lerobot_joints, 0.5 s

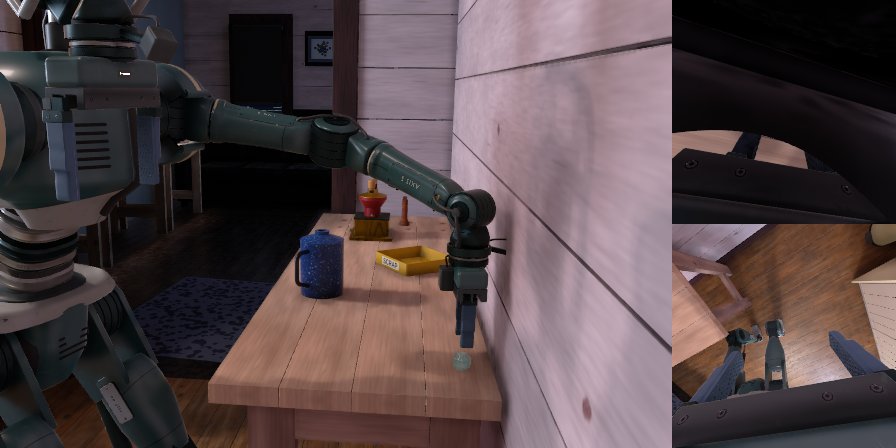R joints -14 129 35 123 -50 82 -133, 331 -252 364, 0 0 -100, 0 -100 0, 110. L joints 82 22 -106 44 -81 71 -139, 614 237 64, 0 -1 -100, 33 -95 1, 47. Torso joints 383. Base. Camera 790 -777 460, -36 91 -21, 93 37 1
{"right_j1.pos": -14.4, "right_j2.pos": 129.3, "right_j3.pos": 35.1, "right_j4.pos": 123.0, "right_j5.pos": -49.8, "right_j6.pos": 81.6, "right_j7.pos": -132.7, "right_grip.pos": 100, "left_j1.pos": 82.2, "left_j2.pos": 22.0, "left_j3.pos": -105.8, "left_j4.pos": 44.5, "left_j5.pos": -81.2, "left_j6.pos": 71.5, "left_j7.pos": -139.0, "left_grip.pos": 42, "t1.pos": 383.1, "forward.pos": 0.0, "left.pos": 0.0, "turn_left.pos": 0.0}

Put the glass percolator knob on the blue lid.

{"right_j1.pos": -14.4, "right_j2.pos": 129.3, "right_j3.pos": 35.1, "right_j4.pos": 123.0, "right_j5.pos": -49.8, "right_j6.pos": 81.6, "right_j7.pos": -132.7, "right_grip.pos": 100, "left_j1.pos": 80.5, "left_j2.pos": 21.4, "left_j3.pos": -105.8, "left_j4.pos": 43.0, "left_j5.pos": -81.5, "left_j6.pos": 70.0, "left_j7.pos": -139.7, "left_grip.pos": 42, "t1.pos": 383.0, "forward.pos": 0.0, "left.pos": 0.1, "turn_left.pos": 0.0}
